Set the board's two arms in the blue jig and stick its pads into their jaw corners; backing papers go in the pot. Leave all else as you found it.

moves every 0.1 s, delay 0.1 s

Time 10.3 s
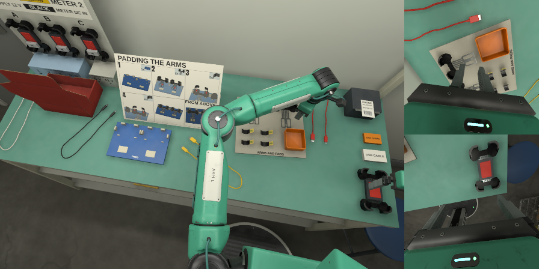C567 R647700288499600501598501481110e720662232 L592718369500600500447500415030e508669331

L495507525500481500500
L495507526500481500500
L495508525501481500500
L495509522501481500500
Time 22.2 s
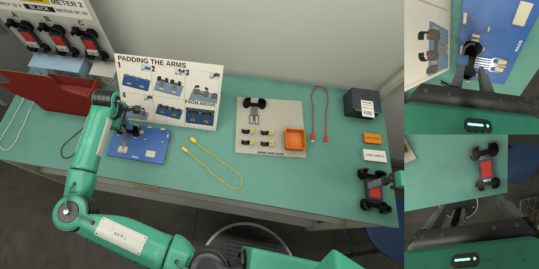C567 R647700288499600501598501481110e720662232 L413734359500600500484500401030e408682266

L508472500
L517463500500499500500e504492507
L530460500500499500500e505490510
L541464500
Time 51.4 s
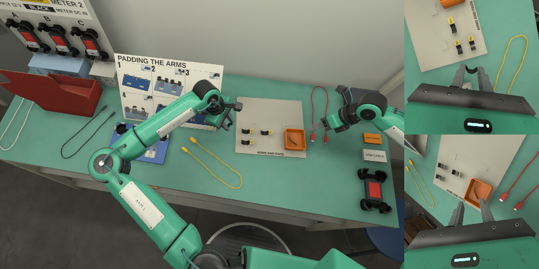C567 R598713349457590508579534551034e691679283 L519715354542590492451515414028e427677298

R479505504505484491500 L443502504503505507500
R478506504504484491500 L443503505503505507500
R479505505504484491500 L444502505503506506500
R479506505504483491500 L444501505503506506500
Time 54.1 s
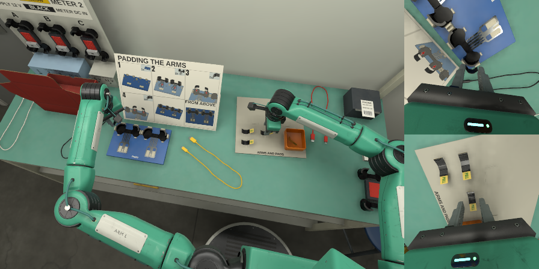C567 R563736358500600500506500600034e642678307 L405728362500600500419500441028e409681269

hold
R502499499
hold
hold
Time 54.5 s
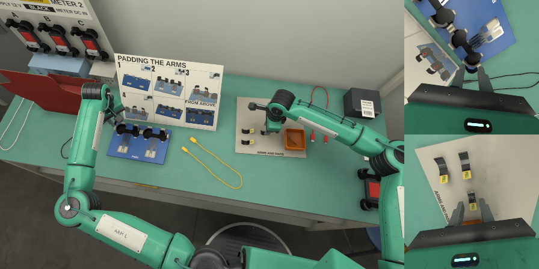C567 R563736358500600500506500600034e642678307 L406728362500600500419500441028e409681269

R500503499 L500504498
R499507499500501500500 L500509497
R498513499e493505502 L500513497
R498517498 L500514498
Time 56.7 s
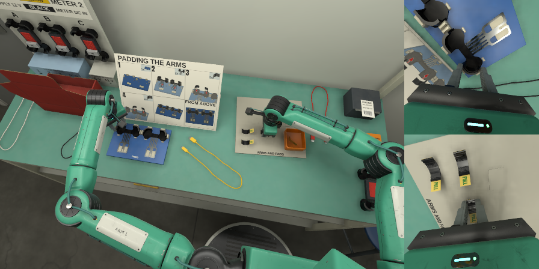C567 R562746358500600500507500600017e641683307 L405738362500600500419500441039e409682269

R501485499 L512494502
R501481498 L517498505501499499500
R501475499 L514505504
R501472499e497484500 L508511502500500500500
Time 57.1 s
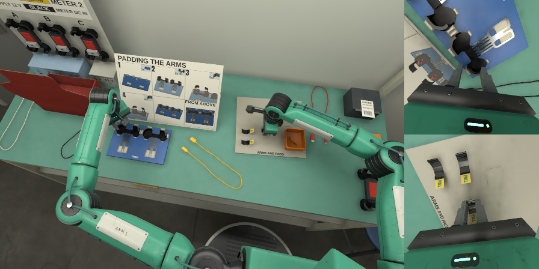C567 R562741358500600500507500600017e641681307 L410737363500600500420500441039e409682270

R500476499e496489500 L503512500e502500505
R500484498e497493500 L501510499
R501492499e499496499 L499504500
L498501502
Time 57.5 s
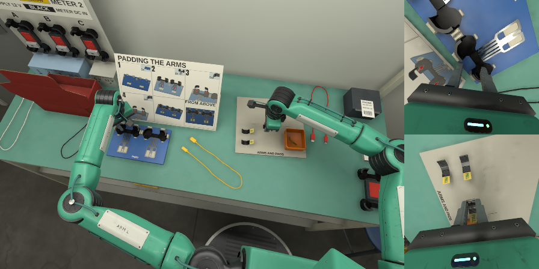C567 R562732358500600500507500600017e641676307 L411742364500600500420500441039e410682271

hold
L499498501
hold
hold
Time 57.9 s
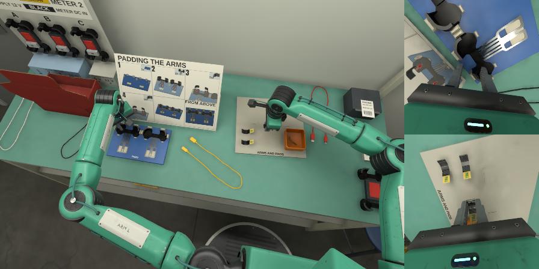C567 R562731358500600499507500600017e641675307 L411743365500600500420500441039e410683272

L502499497
L503499496
L501499499
L499498502
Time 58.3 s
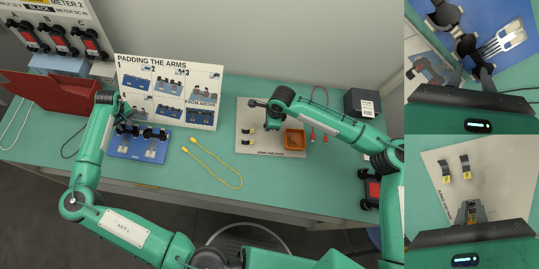C567 R562731358500600499507500600017e641675307 L411743365500600500420500441039e410683271

L499498502
hold
L502499497
L503499496
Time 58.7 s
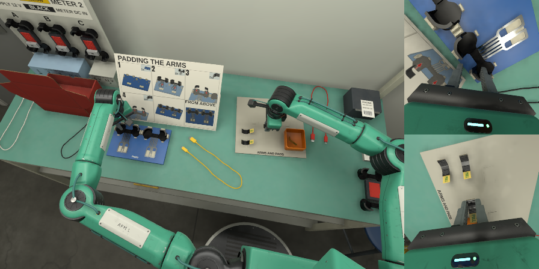C567 R562731358500600500507500600017e641675307 L411743365500600500420500440039e410683272

L501498498
R501499498 L498498502
L498498503
hold
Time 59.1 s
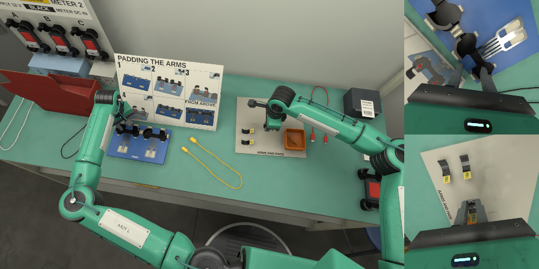C567 R562731358500600500507500600017e641675307 L410743365500600500420500441040e410683272

L502499498
L503499496
L501499498
L498498502
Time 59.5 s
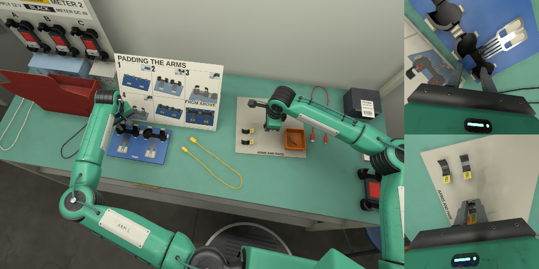C567 R562731358501600499507501600017e641675307 L411743365500600500420500440039e410683272

L498498503
hold
hold
hold
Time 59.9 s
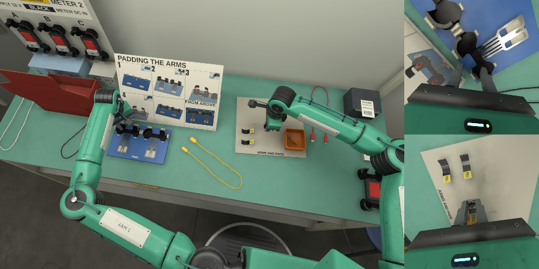C567 R563731358500600500507500600017e641675307 L410743365501600499420500440039e411683273

hold
L502498498
L504497495
L504489494
L502480494
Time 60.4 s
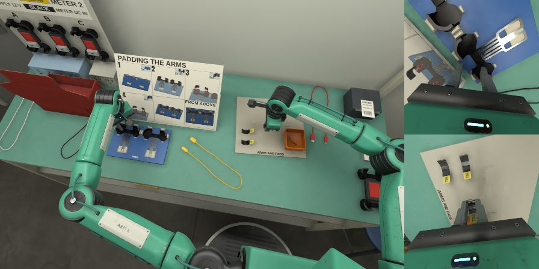C567 R562731358501600499507501600017e641675307 L411742365500600500420500440039e410683272

L495475493
L489476492
L488483492
R500499499 L491489494
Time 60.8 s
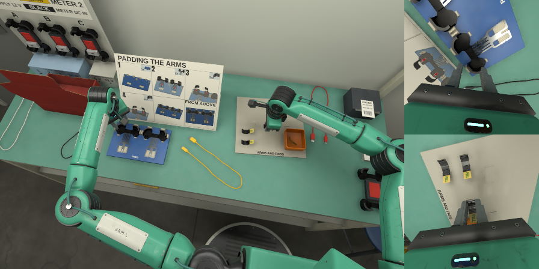C567 R562731358500600500507500600017e641675307 L408733362500600500420500441039e409682269

L495494496
hold
hold
hold
R501496499500502501500 L501492499500500499500
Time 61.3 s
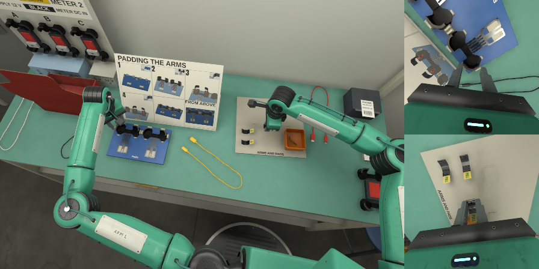C567 R562731358500600499507500600017e641675307 L406732361500600500420500441039e408682268

R501493499501505503500 L503485499
R501487499501509505500 L512475497500500497500
R503484498501512506500 L524470496499501495497
R507484497501515507500 L538475494499501494500
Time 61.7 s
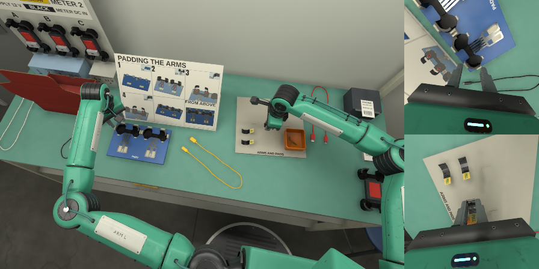C567 R562728358496600500517500599017e643675306 L409725360504600500420503441039e408681268

R511486496500517508500 L549485492498500494497e503495503
R516490495499517508500 L554490490498500494500
R519493494499517508500 L556491491499500494497
R521496493499517508500e531505489 L556492490499500494500
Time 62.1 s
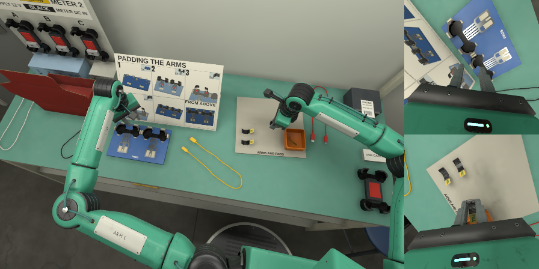C567 R567723357485599502539504592017e653674304 L429718358512599498420509441031e409679268

R521495493498517509500e532504487 L556492491498500493497
R522495493498517509500 L555492491498500493500
R522496493497516509500 L555492491499500493497
R522496492497516509500 L556492491499501494500
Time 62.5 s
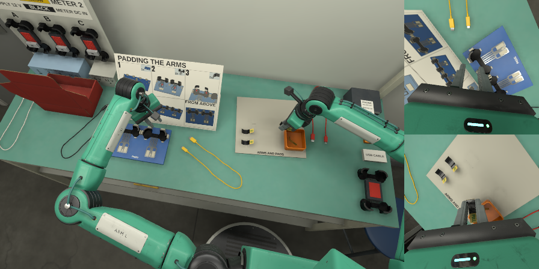C567 R576721354473596505560513579017e666676299 L453715355521598496421515441025e410679271

R522496492496516509500 L556491491499501494497
R522495493496516509500 L556491491499500494500
R522496493495516509500 L555492491498500493497e509495516
R522495493495516509500 L555492490498500493500e511495519
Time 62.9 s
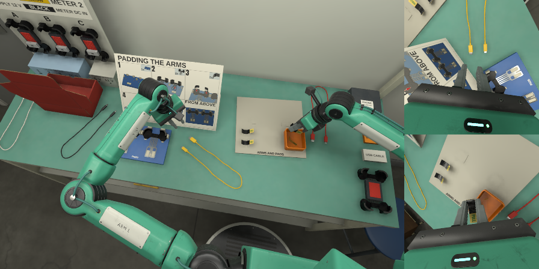C567 R585720352462592507574526562017e679680293 L476712353529596495422520441019e413678277

R523495493494515510500 L555491491499500494497e513495521
R523496493494515510500 L555491491499501494500e514497522
R522496493494515510500 L555491491499501493500e515496522
R522495493493515509500 L555492491499500493500e517495523
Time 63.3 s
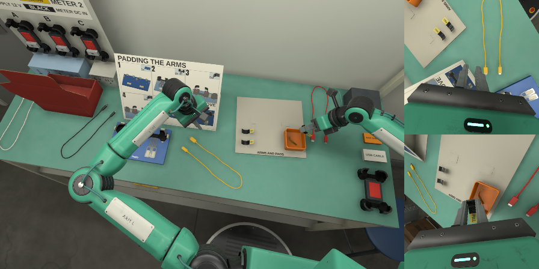C567 R594718350451587509581541540017e690683284 L499709350537593493423526442016e417676285

R522495492492514509500 L554491491499500494500
R522495492493514510500 L554491491499500494500
R522495492492514510500e518505479 L555491491499500494500
R522496493492513510500e516504480 L555492490499500494500
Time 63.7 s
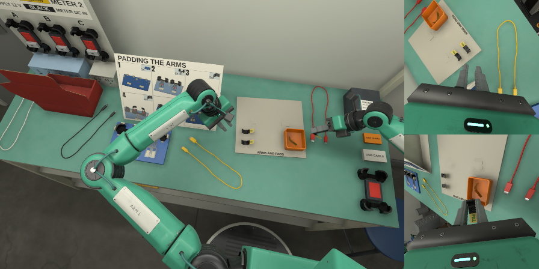C567 R604717347442581511581556517017e699686275 L522706347545589491426532441016e424674295

R522495493491513510500 L554491491499500493500
R521495493491512510500 L554491491499500493500e528495525
R518495493492511509500 L554491491499500494500e530494525
R513496495495508506500 L554491491499500494500e531495524
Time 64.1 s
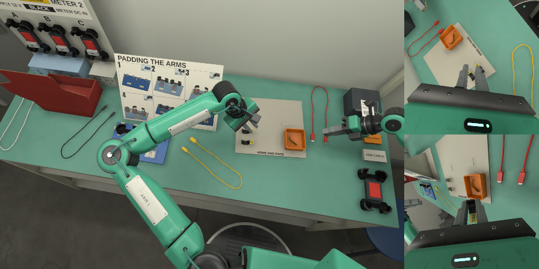C567 R613715345433573512573568495017e706688266 L546702344553584490429537441016e435673305

R508498497497505504500 L554492491499500493500e532499523
R503499498 L553492491499500493500e534499522
R501499499 L553491491500501494500e535498521
L553491491500501494500e537499520
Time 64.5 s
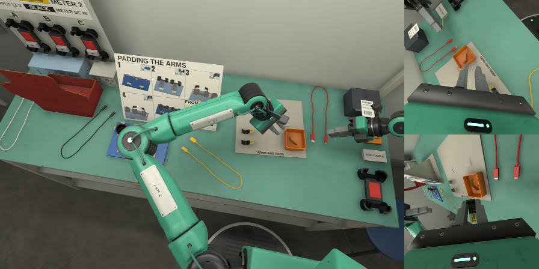C567 R616714344430570513569571487017e709689262 L569699342560579488432543440016e448671315

L554491491499500494500e540498519
L554493492499499493500e540500517
L553494491499500493500e540501515
L546501492499500495500
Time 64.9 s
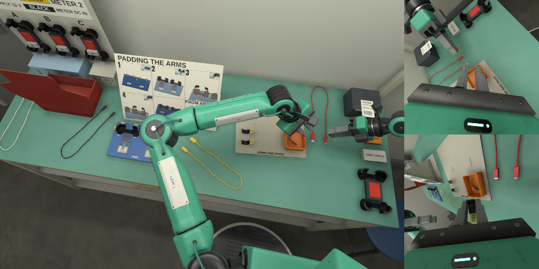C567 R616714344430570513569571487017e709689262 L592696339566574487436548440016e464670324

L539508492500500496500
L533514493
L527517494
L519515495
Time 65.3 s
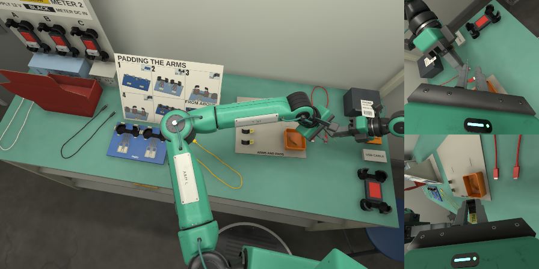C567 R616714344430570513569571487017e709689262 L609700336569571487437550440016e478672328

L512511496
L505506498
hold
R499499499
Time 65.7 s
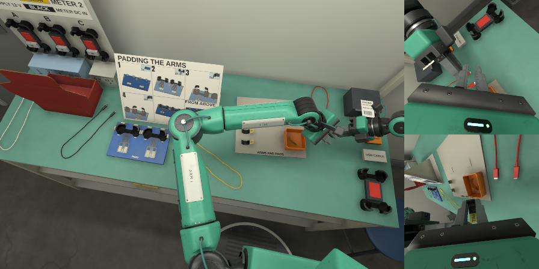C567 R616714344430570513569571487017e709689262 L614705336570571487438550440016e484674330

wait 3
R498499499 L498499499
R497499499 L497499499
L497499499
hold
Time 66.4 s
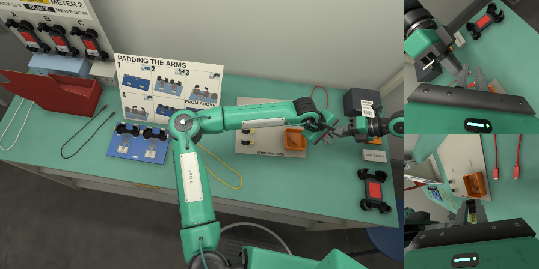C567 R616714344430570513569571487017e709689262 L613705336570571487438550440016e483674330

hold
L502503501
L506506502
L509509503501500499500
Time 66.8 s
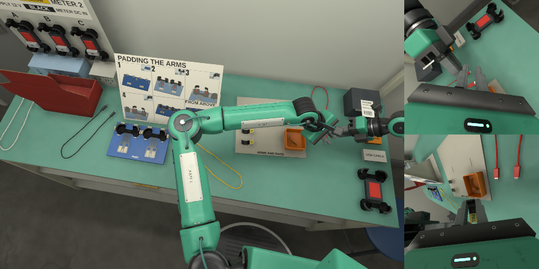C567 R615714344430570513569571487017e709689262 L613705336570571487438550440016e484674330

L510509502
L508508500
L506506498
L503503498
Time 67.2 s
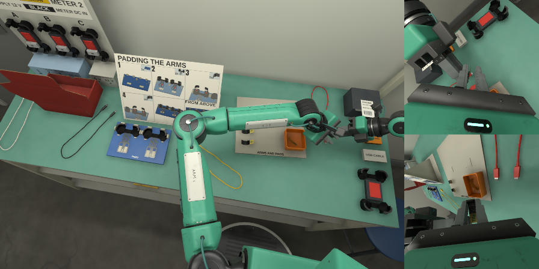C567 R615714344430570513569571487017e709689262 L617709337570570487438551441016e487676331

L501501499
hold
L499499499500500500484
hold
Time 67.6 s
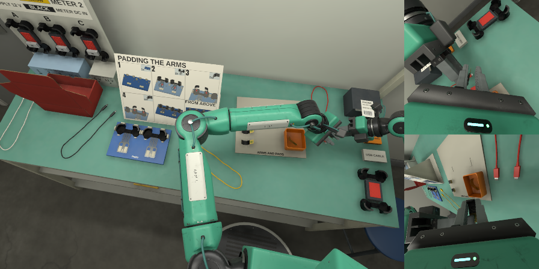C567 R615714344430570513569571487017e709689262 L619710337570570487438551441016e488677331

hold
hold
L498499499
L496501498
